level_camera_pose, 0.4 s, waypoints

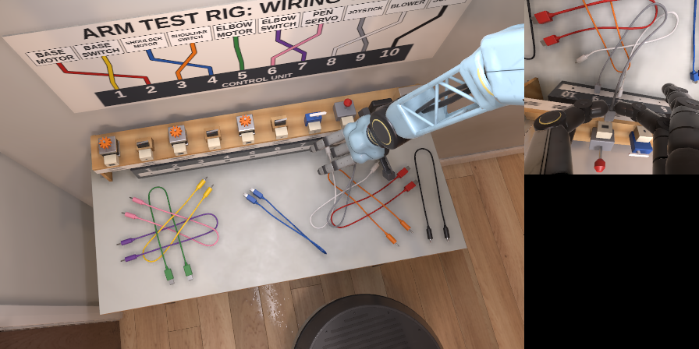R 235 1014 386, -10 98 18, -94 -3 -34, 9, tips 0 -18 158, 30 93 177, 0 15 161, -30 94 176. Base. Camera 1157, 0 96 30, 100 0 0
R559753346490598518406497466009t500500500i500500500m500500500r500500500 B500500500

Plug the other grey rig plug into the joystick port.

R559753348492598518405498467000t500506497m500488493r500499500
